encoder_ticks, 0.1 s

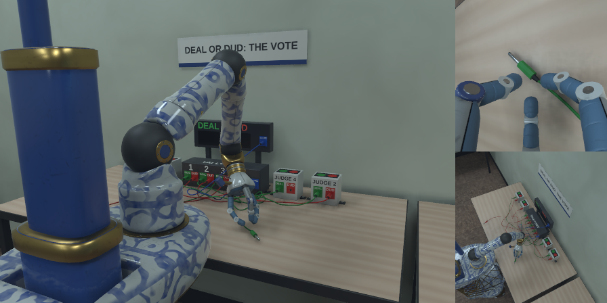R joints 13 55 23 100 135 -71 173, 420 -81 40, -44 -45 -78, 55 55 -63, 26, tips 0 -21 147, 18 11 147, -18 10 146. Torso joints 506. Base. Camera -576 -498 489, 88 43 -21, 43 -90 -2
2199,2672,2304,3185,3586,1242,4013,26,0,-21,147,18,11,147,-18,10,146,506,0,0,2048

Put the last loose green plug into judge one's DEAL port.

2199,2671,2261,3227,3581,1300,4014,26,0,-21,147,18,11,147,-18,11,146,505,0,0,2048
